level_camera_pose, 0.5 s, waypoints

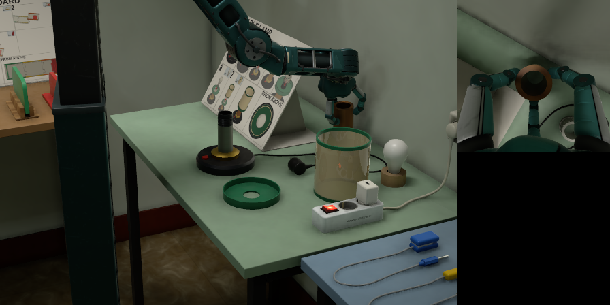R 309 730 1960, 24 88 41, 43 28 -86, 52, tips 0 -34 152, 31 18 152, -28 16 151. Base. Camera 1605, 0 40 92, 100 0 0
R577683740524588541543528414052t500500500i500500500m500500500 B500500500

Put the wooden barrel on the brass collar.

R575668716524588541543528414037t500511497i485489494m511494496
